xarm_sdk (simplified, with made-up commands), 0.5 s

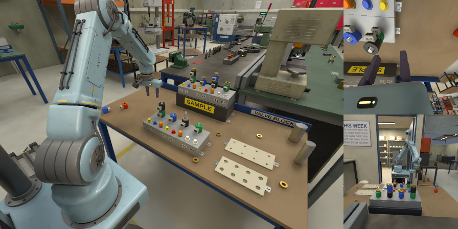R 557 237 187, 0 0 -100, -29 96 0, 46. Base. Camera -3 -343 572, 67 50 -55, 60 -80 0
arm.set_servo_cartesian([557.4, 236.9, 187.0, -180.0, 0.1, -163.2])
arm.set_gripper_position(545)
base.move(0.0, 0.0, 0.0)

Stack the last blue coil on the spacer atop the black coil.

arm.set_servo_cartesian([516.0, 338.9, 164.5, -179.9, 0.1, -113.5])
base.move(0.0, 0.2, 0.0)
